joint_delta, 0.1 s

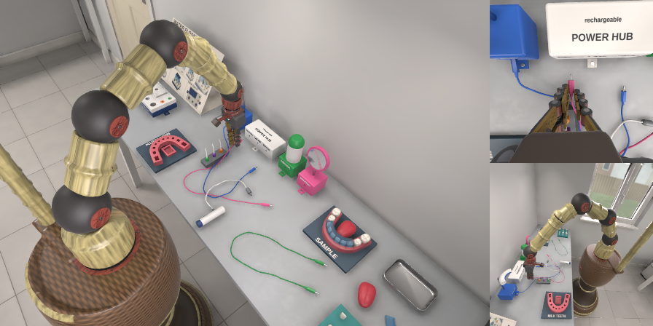R joints -7 35 28 81 -2 32 19, 676 70 52, 7 -1 -100, -19 -98 0, 11. Torso joints 262. Base. Camera -62 -552 1066, 51 39 -77, 63 -78 2

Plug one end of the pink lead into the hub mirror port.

R501521490475507515495489 B500500500
